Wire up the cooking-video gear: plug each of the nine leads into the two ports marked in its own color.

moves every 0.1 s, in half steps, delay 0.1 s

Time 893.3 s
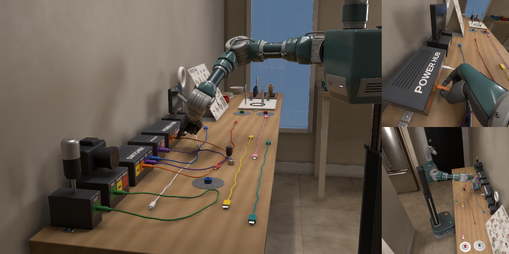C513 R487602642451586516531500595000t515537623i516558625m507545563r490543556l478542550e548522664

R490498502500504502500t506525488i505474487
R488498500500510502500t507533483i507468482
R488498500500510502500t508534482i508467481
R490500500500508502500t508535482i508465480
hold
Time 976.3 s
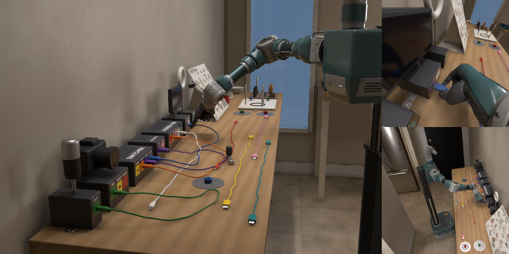C513 R502602696453587514522497598005t516533624i516561625m507545562r490543556l478542551e584521695

R495498497t503519493i503481492
R493498497t504523491i504477490
Rt505526489i505474488
R495498497t505530487i506471486
Rt506533485i507468484
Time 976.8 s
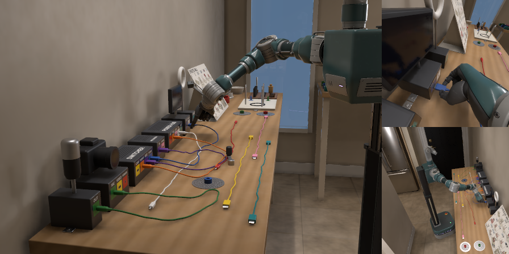C513 R501602696453587514522496598004t515534624i516560625m507545562r490543556l478542551e584521694

Rt506534483i507467482
hold
R495498495500502500500
R490498490500508500500
R486500493500510502500
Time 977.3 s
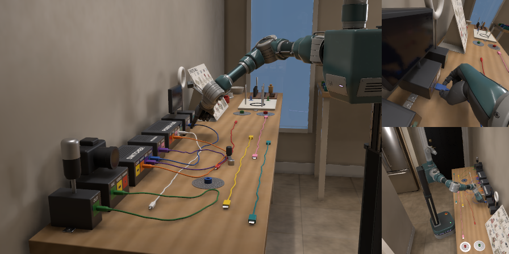C513 R501602696453587514523496597004t515534624i516561625m507545562r490543556l478542551e583521694

R488498500500508502500
R489498504
R488498500
R487500496t508532485
hold
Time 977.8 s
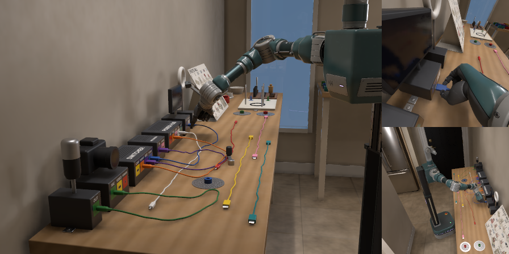C513 R500602696454587517528496596003t513535623i516561625m507545562r490543556l478542551e580521693

hold
R490500492500498502500t509532484
R492500491500496502500
R491500496500498502500
R491500504
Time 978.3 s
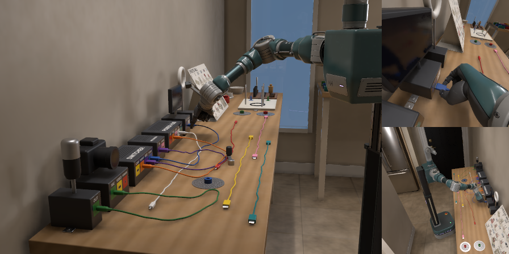C513 R500602695454587516527496596003t515535623i516561625m507545562r490543556l478542551e580522692

R488500502
R487498498500500500500
R487498494
hold
Rt509532484
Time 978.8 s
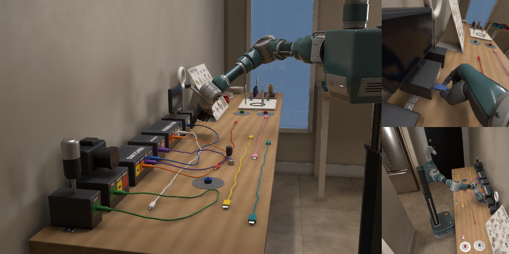C513 R500602696454587517528496596003t514535623i516561625m507545562r490543556l478542551e580522692

hold
hold
R485500497500504502500t509534483i508465480
R483502497500508502500i508464480
R481502496500508502500
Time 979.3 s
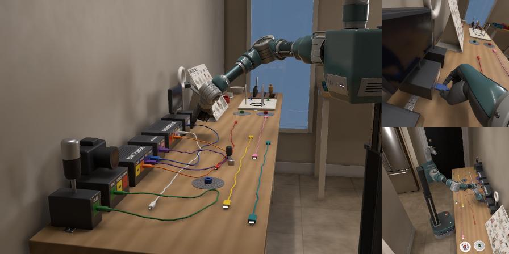C513 R500602695455587518530496595003t514535623i516561625m507545562r490543556l478542551e579522692

R481500496500506502500
R481500498500504502500t506535482
hold
hold
hold
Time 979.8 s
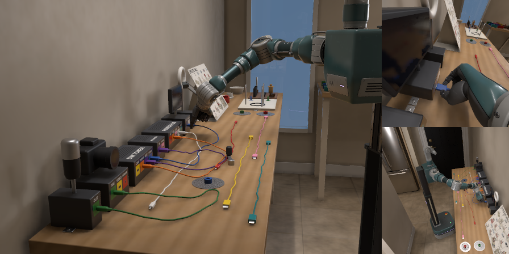C513 R500602695456587520535496594003t512536623i515561625m507545562r490543556l478542551e577522691

hold
R483500497498502502500
R481500496496504503500
R479500496495506503500
R479500496495504505500
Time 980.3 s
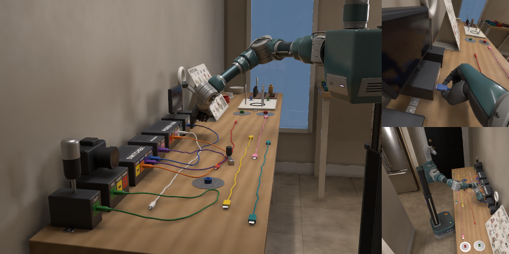C513 R499602695456588520537497593002t510536622i515562625m507545562r490543556l478542551e576522690

R479500496
R481500496498500502500
hold
hold
R480500494t511534482i508461478
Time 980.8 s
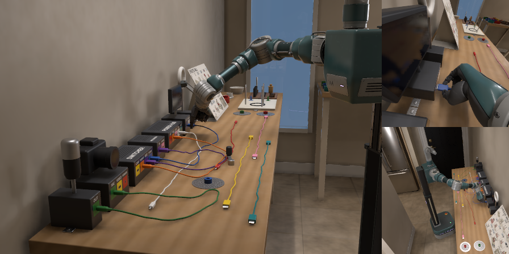C513 R499602696456588520540499592002t508537622i515563625m507545562r490543556l478542551e575522690

R476500494t512535481i509460477
R474500493t512535481
R474500493
hold
hold
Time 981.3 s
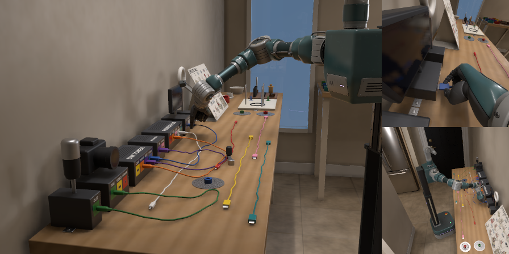C513 R497602696456588520540499592000t505543620i515567626m507545562r490543556l478542551e574522689

hold
Rt514528485
R482502491500494502500i509457478
Rt514527486
R482500489498492502500
Rt513526487i508458479
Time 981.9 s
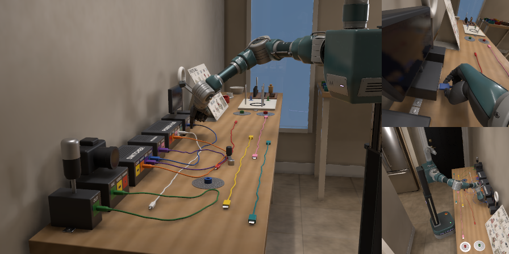C513 R497602696456588520539499592000t505543620i515567626m507545562r490543556l478542551e574522689

hold
hold
R482500489500500502500t513525488i508458480
R481500487500502502500
R481502485498504502500
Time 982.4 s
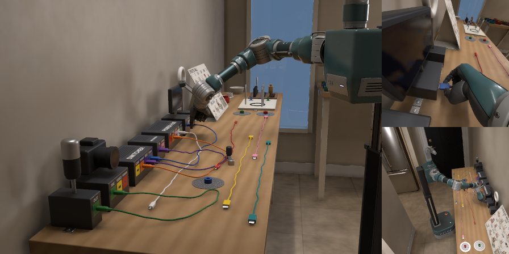C513 R497602695456588520540499592000t505544620i515567626m507545562r490543556l478542551e574522689

R480502484498502502500
R481500485498500502500
R484500489
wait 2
R486500493t506513495i504477493
R489500496t500499500i500499500
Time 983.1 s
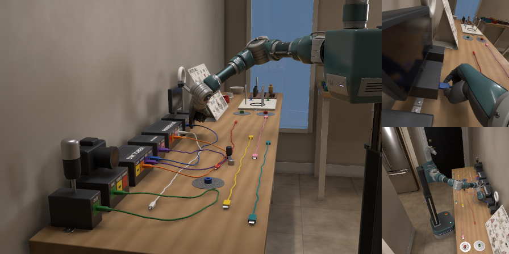C513 R496602695457588522543499590000t507544620i514568626m507545562r490543556l478542551e572522688

R494500499i500501500
R501500504t501498500i500501500
R509498506t500497500i500500499
R513496506t500497500i500501499
R511496504t500496500i500503499
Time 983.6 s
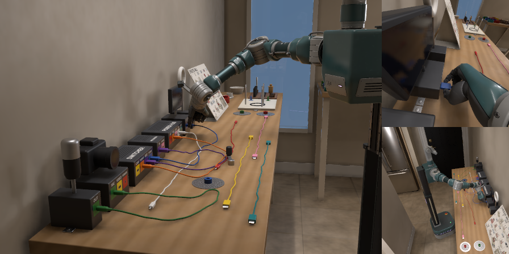C513 R496602695456587520541500591003t506540620i514571626m507545562r490543556l478542551e574522689

R509496502i500502500
R510490498t500499500i500499501
R515484495500502500500i500497501
R528476488500506500500
R543472481500512500500
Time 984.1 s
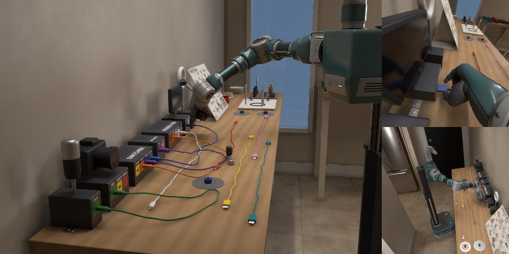C513 R499600696456587520542500591007t506536621i514572626m507545562r490543556l478542551e576522690

R565472467500522502500t503495502i500498500m500499504r500498503l500499503e516492511
R584476453500534502500t506492503m500498507r500497504e512494508
R600486437500544500500t507492503i501498499m500498508r500498507l501498506e500500500
R606492426500552500500t505494502i501498499m500500504l500499503e487502496
R606498416500556500500m500500502r500499503l500500503
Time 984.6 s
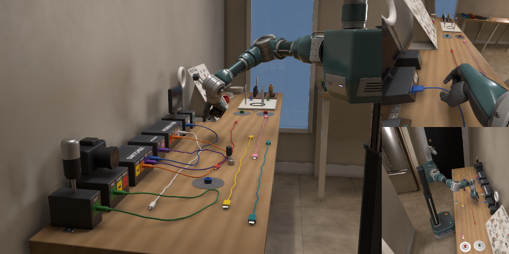C513 R518594686462587531564500577012t512529624i515569626m507543569r490540561l479540555e580520693

R605500414502556500500t502498501m500500502r500500502l500500502
R607502411502556500500m500499503r500500502
R607500411500558500500t501499500m499500502r500500502
R605502412500558500500m499500502r500500502l500500501
R605502414500558498500
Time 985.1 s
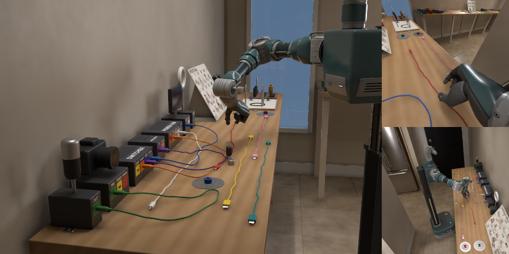C513 R545594665480586547592501539014t515526625i515568625m506542572r490540565l478540558e575522690

R604508416500560498500m500501502e486508491
R598514419500560500500l501499501
R586524430500556500500
R572532441500550498500
R549532460500538498500
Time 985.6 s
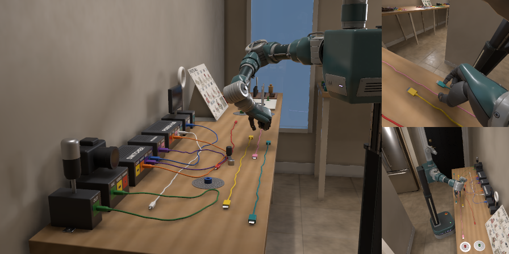C513 R569597647504586552600500492015t515526624i515568625m506543574r490540566l479539560e572526687

R532526475500526500500
R516516487
hold
hold
hold
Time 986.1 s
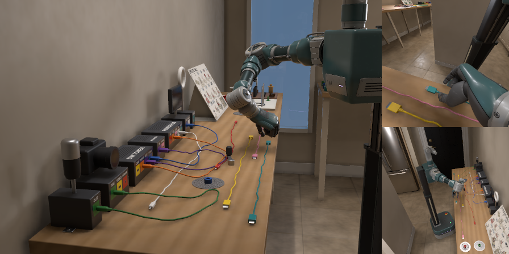C513 R575602643512585551597500477015t515526624i515568625m506543574r490540566l479539560e572528687

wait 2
R504506509t500502500i500498500
R505514524t501510498i501490498m500500499r500500498l500500499
R507524535500498500500t500503499i500497499m500501500r500500499l500501500
R509530537t501511497i501490497m500500498r500500498l500500498
R507532525500498500500t500495501i499504501m500500501r500500501l500500501
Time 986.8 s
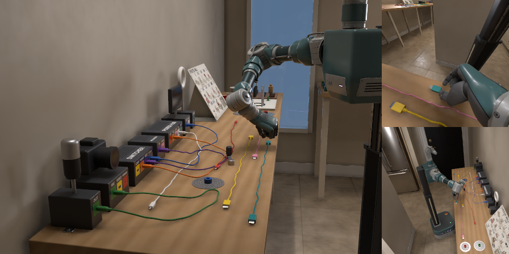C513 R575605648512586550597500478006t515532623i516562624m506544573r490540565l479539559e575529689

R504530511
R500522502t499493502
R502516498
hold
hold
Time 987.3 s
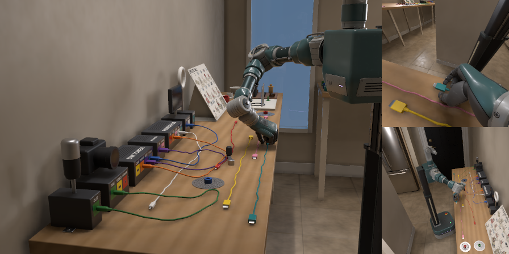C513 R575611650511586550598500478012t516528624i515565625m506543574r490540566l479539560e576530689

hold
Rt499506500i500496500
hold
hold
R504500499t499506500i500495500
Rt499504499i500497500
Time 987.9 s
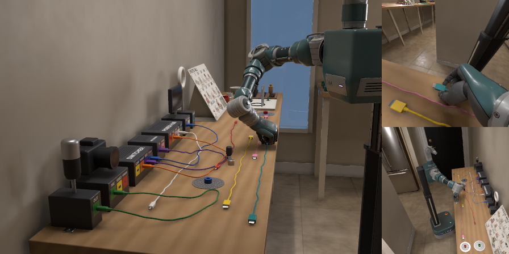C513 R575611650511586550598500478007t516531625i515563625m506543574r490540566l479539560e575530689

Rt500506498i501495499m500500499l500500499
Rt500512496i502491497m500500497r500500497l500500497
R502500500t500515495i502487495l501500497
Rt500512496i501489496m500500497r500500497
Rt500507498i501494498m500500497r500500497l501501497
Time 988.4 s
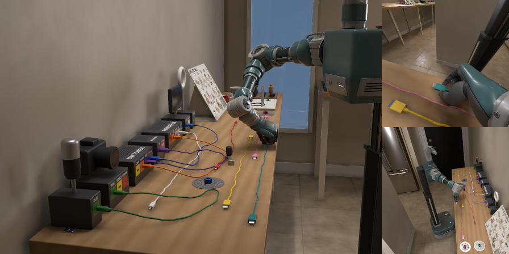C513 R576611650511586550598500478005t516533624i516561625m506544572r490540564l479539558e576530689

Rt500505498i501495498m500500497r500500497
Rm500500497
Rm500500497r500501497l500500498
Rt501508498i501493498m500500497l500501498
R502492498t501512497i501489497m500500497
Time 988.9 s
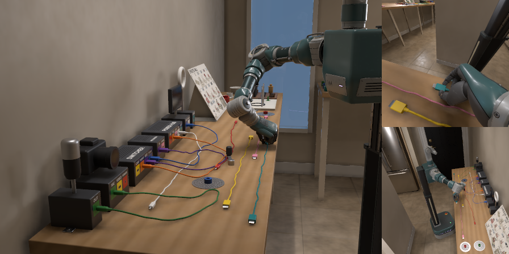C513 R576611650511586550598500478005t516532624i516561625m506544568r490540560l479540554e576530689

R502482498t502514496i502487496m500500497r499501498l500501498
R502472498t501513496m500501498
R504470497m500501498
R504478499r500501499
hold
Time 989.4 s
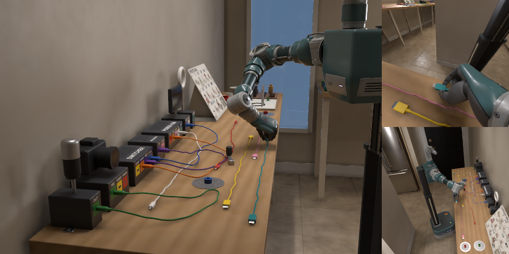C513 R575607650511586550598500478005t516533624i516561625m507545564r490541557l478541552e577529690

hold
hold
R502500498
hold
R502502498
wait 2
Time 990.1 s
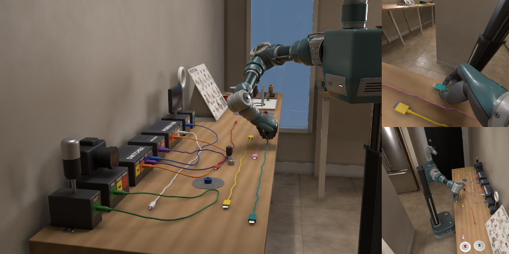C513 R576606650511586550598500478005t516533624i516561625m507545563r490542557l478541551e577529691

hold
R498488502
R493474507
R485456519500496500500
R480444531502492500500
R472444544506482499500
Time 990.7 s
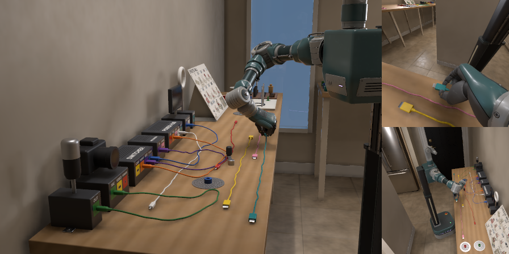C513 R574602652511586550598500479005t516533624i516561625m507545563r490542557l478541551e579527692

R466452556510472498500t502514496i502485495r500501499
R464470564512460498500t503517494i503482493e509484506
R463488571514452499500t503520493i503480492e505478505
R463498573516448501500t503523491i504477490
R464500574517446503500t503526489i505475489
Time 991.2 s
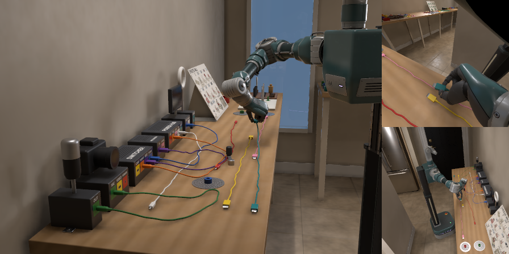C513 R565592667498582557600499505005t517533624i516561625m507545563r490543556l478541551e583523694

R466500576515444503500t503529488i505472487
R465498578513444504500
R462498583506444501500
R456494588502446500500
R452490595495446495500
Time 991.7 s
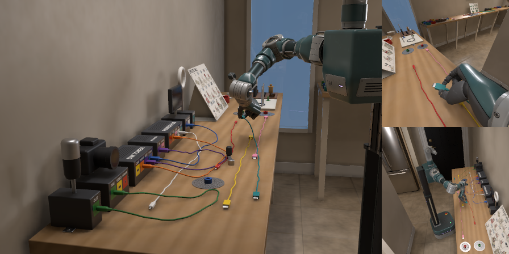C513 R554592687469576557587498550004t517534624i517561625m507545563r490543556l478541551e594521698

R449488600492446491500e612510519
R447484604492446489500e600502511
R445484603494446489500
R439484592496450489500
R432484577496456493500
